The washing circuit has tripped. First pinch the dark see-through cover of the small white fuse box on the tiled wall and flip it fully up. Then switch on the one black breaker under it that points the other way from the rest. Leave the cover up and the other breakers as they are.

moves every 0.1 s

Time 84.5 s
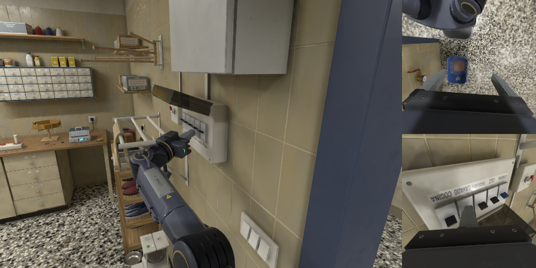C517 R495555442558479579419500559000e504584332 L422576289500600500409500459110e447545220

hold
hold
R498502495
R495506489
R488509480
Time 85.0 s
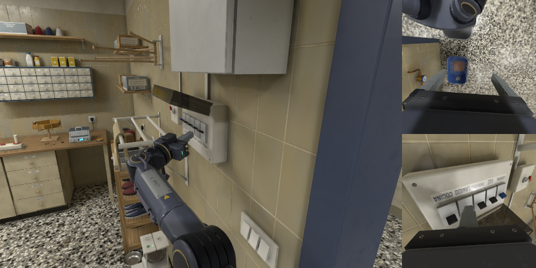C517 R493557439558479579419500559000e504582330 L422576288500600500409500459110e447545219

R482511472500500500540
R475512465500500500540
R473513462500500500540e496485482
R476512464500500500540
R480510470500500500540
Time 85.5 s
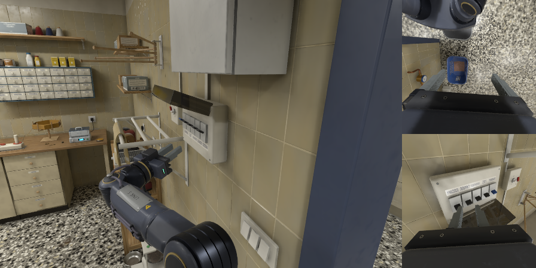C517 R480563422557479579419500559036e503572321 L422576289500600500409500459110e447545220

R485506478500501500540
R490503485500501500527
R496502492
hold
hold
hold
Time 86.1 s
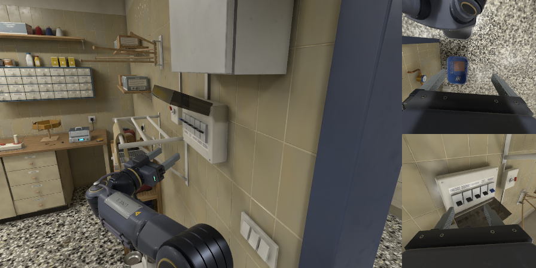C517 R477565417558479579419500559071e501571318 L422576289500600500409500459110e447545220

hold
hold
hold
R501499500
hold
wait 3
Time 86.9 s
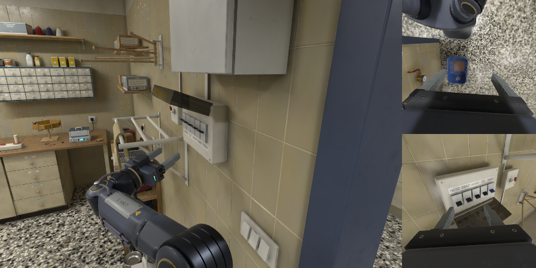C517 R477565417558479579419500559071e500571318 L422576289500600500409500459110e447545220

hold
hold
hold
hold
hold
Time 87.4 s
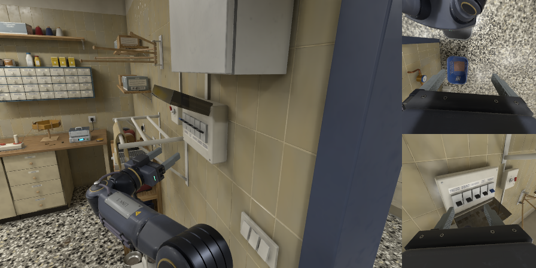C517 R477565417558479579419500559071e500571318 L422576289500600500409500459110e447545220

done
